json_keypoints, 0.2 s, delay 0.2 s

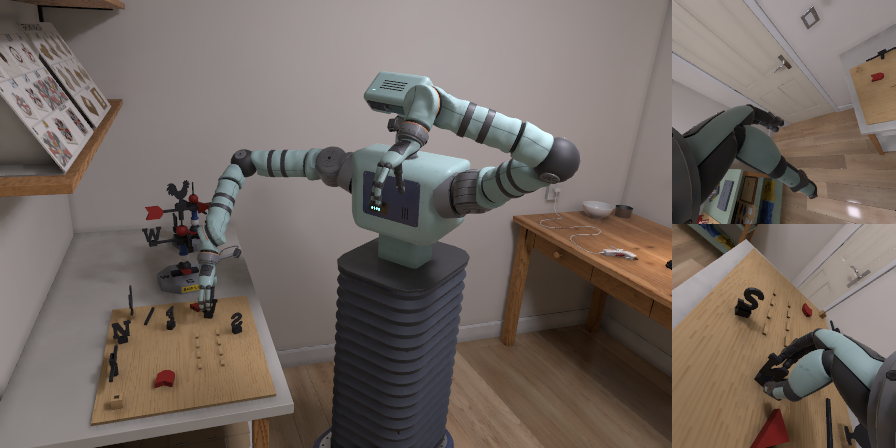R 456 -364 54, 0 0 -100, 83 56 0, 31, tips 13 17 105, 18 60 106, 4 61 105. L 422 200 501, 0 0 -100, -100 0 0, 81, tips 13 10 103, 18 -89 104, 3 -90 105. Base. Camera 1299 741 807, -74 -57 -34, -62 78 4
{"right": {"points": [455.9, -363.5, 173.6, 434.7, -377.8, 53.6, 476.8, -349.4, 53.5], "thumb": [12.9, 17.3, 104.6], "index": [17.8, 60.3, 105.5], "middle": [3.7, 61.1, 105.3]}, "left": {"points": [422.3, 199.7, 621.4, 371.5, 199.6, 501.6, 472.1, 199.7, 501.1], "thumb": [12.7, 10.3, 103.3], "index": [17.8, -89.0, 104.3], "middle": [3.4, -89.5, 105.2]}, "base": [0.0, 0.0, 0.000]}

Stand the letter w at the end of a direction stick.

{"right": {"points": [456.0, -363.6, 158.0, 435.5, -377.6, 38.0, 476.4, -350.0, 38.0], "thumb": [12.9, 18.2, 104.6], "index": [17.8, 60.5, 105.4], "middle": [3.7, 59.2, 104.8]}, "left": {"points": [422.0, 199.5, 621.4, 371.2, 199.3, 501.6, 471.8, 199.5, 501.2]}, "base": [0.1, 0.1, 0.000]}
